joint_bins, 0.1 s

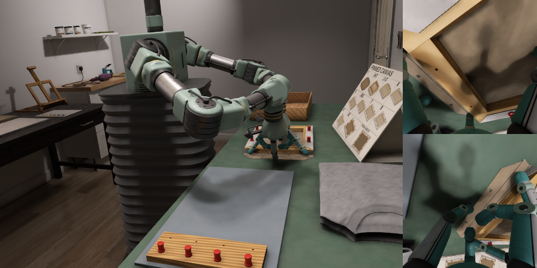R joints 56 46 -66 109 -136 98 123, 459 -188 19, 3 26 -97, 12 96 26, 9, tips 0 0 147, 17 9 108, -16 10 108. L joints 70 1 -88 79 -142 103 130, 472 -83 -3, 0 -4 -100, 10 99 -4, 142, tips 0 109 127, 95 -55 129, -96 -56 128. Torso joints 374. Base. Camera 440 -1264 441, -20 93 -29, 98 19 -8

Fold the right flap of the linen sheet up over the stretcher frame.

126 127 128 126 127 126 128 17 128 128 128 128 128 128 128 128 128 129 128 128 128 128 128 127 255 128 126 129 128 128 128 130 130 130 128 128 128 128
